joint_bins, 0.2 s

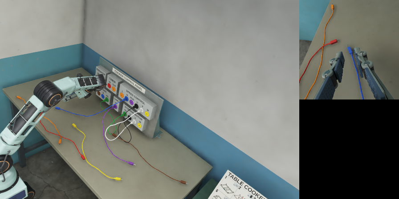R joints 7 36 20 75 32 84 -112, 524 229 116, -28 65 -71, 91 40 1, 26. Torso joints 150. Base. Camera -175 -845 1072, 68 47 -57, 66 -72 20

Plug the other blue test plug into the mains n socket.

119 138 131 116 121 136 124 49 128 128 128 128
